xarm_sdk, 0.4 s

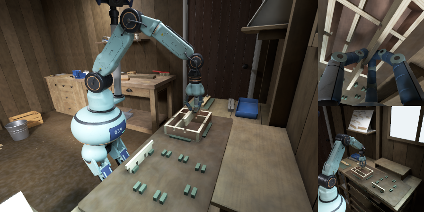R 503 121 116, 0 -1 -100, 100 -5 0, 2, tips 0 -14 145, 6 5 144, -4 5 145. Base. Camera 709 -653 451, -44 82 -36, 89 46 -5
arm.set_servo_cartesian([502.9, 120.5, 116.2, 179.8, 0.5, 86.8])
arm.set_gripper_position(14)
arm.move_thumb(0.0, -14.0, 145.2)
arm.move_index(6.1, 4.7, 143.8)
arm.move_middle(-3.6, 4.6, 145.3)
base.move(0.0, 0.0, 0.0)

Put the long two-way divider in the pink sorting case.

arm.set_servo_cartesian([504.4, 121.2, 102.6, 180.2, 1.2, 86.4])
arm.set_gripper_position(184)
arm.move_thumb(0.0, 13.2, 127.1)
arm.move_index(-22.7, -13.3, 116.3)
arm.move_middle(26.8, -15.6, 113.7)
base.move(0.0, 0.2, 0.0)
